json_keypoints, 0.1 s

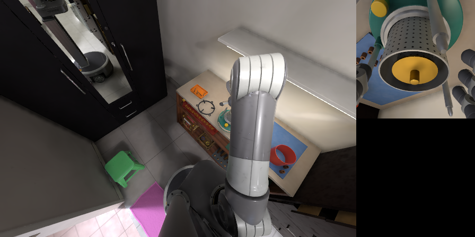R 615 164 167, 24 -32 -91, 80 60 0, 125, tips 0 -75 176, 30 71 179, 0 73 179, -30 70 179. Base. Camera -10 198 907, 37 30 -88, 64 -77 0
{"arm": {"points": [585.9, 203.0, 276.8, 557.1, 120.5, 167.0, 673.2, 207.7, 167.1], "thumb": [0.0, -75.4, 176.5], "index": [30.3, 71.0, 178.9], "middle": [0.0, 73.1, 178.6], "ring": [-30.3, 69.8, 178.8]}, "base": [0.0, 0.0, 0.000]}

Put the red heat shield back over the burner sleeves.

{"arm": {"points": [585.2, 201.2, 311.6, 550.8, 114.5, 202.0, 677.9, 209.9, 201.9], "thumb": [0.0, -82.4, 175.5], "index": [30.3, 80.2, 178.5], "middle": [0.0, 80.4, 178.4], "ring": [-30.3, 79.8, 177.8]}, "base": [0.1, 0.0, 0.000]}
